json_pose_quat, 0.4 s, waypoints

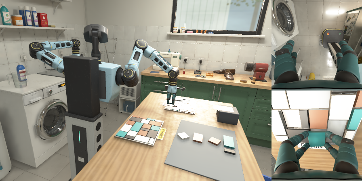R 321 -486 36, 10 0 -99, -99 -1 -10, 40, tips 19 -28 130, 19 28 131, -19 29 131, -19 -28 131. L 300 349 200, -1 1 -100, 0 -100 -1, 112, tips 19 66 131, 19 -66 131, -19 -66 131, -19 66 131. Base. Camera -899 -647 522, 89 33 -32, 36 -93 3
{"right": {"position": [0.321, -0.486, 0.036], "rotation": [0.037, -0.710, 0.702, -0.036], "gripper": 0.040, "thumb": [0.019, -0.028, 0.130], "index": [0.019, 0.028, 0.131], "middle": [-0.019, 0.029, 0.131], "ring": [-0.019, -0.028, 0.131]}, "left": {"position": [0.300, 0.349, 0.200], "rotation": [0.004, -1.000, -0.002, 0.003], "gripper": 0.112, "thumb": [0.019, 0.066, 0.131], "index": [0.019, -0.066, 0.131], "middle": [-0.019, -0.066, 0.131], "ring": [-0.019, 0.066, 0.131]}, "base": [0.000, 0.000, 0.000]}

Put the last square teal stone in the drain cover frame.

{"right": {"position": [0.319, -0.485, 0.030], "rotation": [0.034, -0.707, 0.705, -0.030], "gripper": 0.025, "thumb": [0.019, -0.015, 0.127], "index": [0.019, 0.007, 0.124], "middle": [-0.019, 0.007, 0.124], "ring": [-0.019, -0.007, 0.124]}, "left": {"rotation": [0.004, -1.000, -0.003, 0.003]}, "base": [0.001, -0.001, 0.000]}
